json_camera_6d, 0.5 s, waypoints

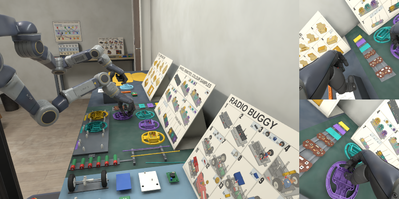R -127 79 1122, 2 94 35, 97 -10 23, 6, tips 15 37 124, 24 56 126, 6 58 124, -9 40 60, -21 40 54. L -193 -89 1273, 1 94 34, -99 7 -15, 18, tips 17 -24 106, 17 -70 108, 6 -44 74, -10 -40 66, -21 -39 60. Base. Camera 473, -2 -94 -34
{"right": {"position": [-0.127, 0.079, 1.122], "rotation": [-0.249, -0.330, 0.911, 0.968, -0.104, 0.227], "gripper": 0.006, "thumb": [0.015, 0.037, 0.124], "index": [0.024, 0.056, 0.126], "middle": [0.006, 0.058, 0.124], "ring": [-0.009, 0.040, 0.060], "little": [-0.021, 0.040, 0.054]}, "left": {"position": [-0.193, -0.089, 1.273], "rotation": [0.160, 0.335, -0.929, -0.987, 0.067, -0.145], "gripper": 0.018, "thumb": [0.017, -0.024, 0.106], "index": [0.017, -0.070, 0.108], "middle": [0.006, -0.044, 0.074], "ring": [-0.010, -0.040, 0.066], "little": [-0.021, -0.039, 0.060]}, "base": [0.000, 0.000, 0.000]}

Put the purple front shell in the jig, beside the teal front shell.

{"right": {"position": [-0.133, 0.057, 1.098], "rotation": [-0.242, -0.324, 0.914, 0.970, -0.101, 0.221], "gripper": 0.000, "thumb": [0.017, 0.052, 0.119], "index": [0.022, 0.048, 0.123], "middle": [0.006, 0.055, 0.123], "ring": [-0.010, 0.041, 0.057], "little": [-0.021, 0.041, 0.051]}, "left": {"position": [-0.193, -0.089, 1.273], "rotation": [0.170, 0.332, -0.928, -0.985, 0.070, -0.155], "gripper": 0.017, "thumb": [0.017, -0.023, 0.106], "index": [0.017, -0.070, 0.108], "middle": [0.006, -0.044, 0.074], "ring": [-0.010, -0.040, 0.065], "little": [-0.021, -0.038, 0.060]}, "base": [0.000, 0.000, 0.000]}
